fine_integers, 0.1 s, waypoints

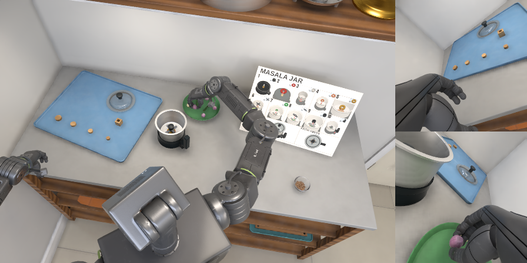R 594 -403 49, 0 0 -100, 76 64 0, 11, tips 13 26 104, 20 52 105, 6 48 104, -8 33 51, -18 33 45. L 544 253 140, 0 0 -100, -94 33 1, 44, tips 13 -11 105, 20 -68 105, 5 -68 105, -8 -34 55, -18 -33 50. Base. Camera -97 34 1082, 46 -31 -83, -50 -87 5
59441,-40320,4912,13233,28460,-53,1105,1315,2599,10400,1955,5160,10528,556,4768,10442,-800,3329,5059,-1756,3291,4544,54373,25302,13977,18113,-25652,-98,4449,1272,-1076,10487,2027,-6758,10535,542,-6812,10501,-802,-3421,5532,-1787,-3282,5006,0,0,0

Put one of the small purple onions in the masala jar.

56266,-33552,13406,13291,28411,34,0,1364,3713,10068,1870,4643,10367,529,4350,10260,-801,3383,4841,-1773,3393,4356,54293,25337,14065,18189,-25630,-70,4470,1334,-1059,10389,2023,-6738,10532,539,-6817,10497,-801,-3413,5460,-1735,-3268,4955,-4,-9,-3
